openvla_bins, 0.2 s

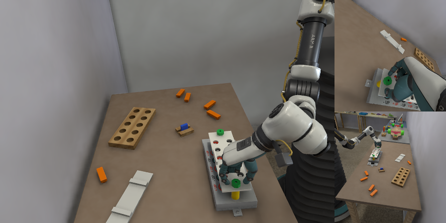R 187 187 725, 10 83 55, -97 -3 23, 20, tips 9 23 124, 17 72 125, 7 44 67, -10 40 60, -22 41 54. Base. Camera 667, -10 -83 -55

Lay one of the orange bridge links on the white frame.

128 128 128 128 128 128 50 129 128 128 127 126 128 128 127 131 128 128 129 128 127 129 128 128 128
